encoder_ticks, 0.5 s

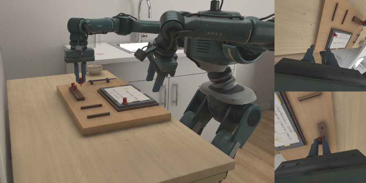R joints 96 7 -92 41 -85 93 -52, 618 -92 107, 0 0 -100, 100 -6 0, 14. L joints 111 58 -105 86 126 -83 23, 491 266 168, -2 -47 -88, -5 -88 47, 40. Torso joints 339. Base. Camera 937 1016 427, -44 -84 -31, -89 46 0
3139,2122,998,2513,1081,3108,1456,14,3315,2706,856,3025,3487,1105,2309,40,339,0,0,2048

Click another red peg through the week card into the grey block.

3154,2130,1013,2776,1098,3107,1713,0,3315,2706,856,3025,3486,1105,2309,40,339,0,0,2048
